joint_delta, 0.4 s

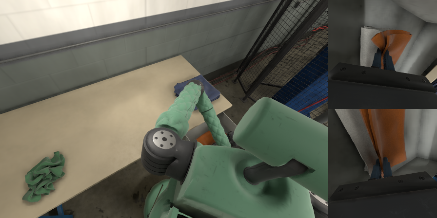R joints 60 55 -108 112 34 -31 -58, 607 -195 685, 33 42 -84, 51 67 54, 7. L joints 74 -2 -131 106 -124 91 87, 457 -82 684, 33 43 -84, 51 67 54, 8. Torso joints 763. Base. Camera -97 210 1828, 56 13 -82, 34 -94 9

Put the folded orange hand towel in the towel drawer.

R471516517498461533513499 L489480494484504521508497 B500500500
